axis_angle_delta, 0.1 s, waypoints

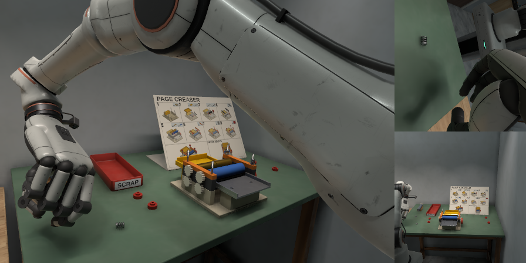R 535 301 57, -25 36 -90, -75 -66 -6, 12, tips 24 42 154, 25 91 157, 9 62 106, -14 57 94, -30 55 84. Base. Camera 56 250 335, 87 -45 -20, -44 -89 8

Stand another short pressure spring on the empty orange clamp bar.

position: 4.4 -2.5 -0.7; rotation: -0.28 -0.25 0.92 17.5; gripper: 1.3; thumb: 0.0 0.0 0.0; index: 0.0 0.0 0.0; middle: 0.0 0.0 0.0; ring: 0.0 0.0 0.0; little: 0.0 0.0 0.0
base: 0.0 0.1 0.0
